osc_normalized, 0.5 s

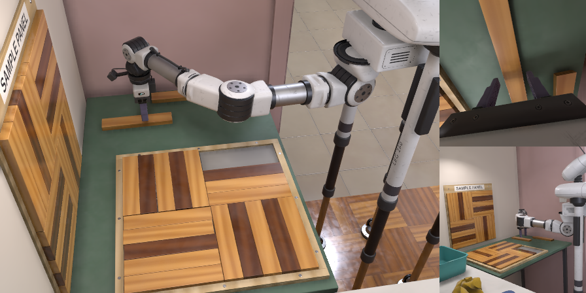R 812 -253 47, 0 0 -100, -10 -99 0, 57. Base. Camera 904 984 977, -20 -72 -67, -96 27 0

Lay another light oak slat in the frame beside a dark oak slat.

[0.003, 0.001, -0.083, -0.003, -0.013, 0.000, -0.04, 0.000, 0.000, 0.000]
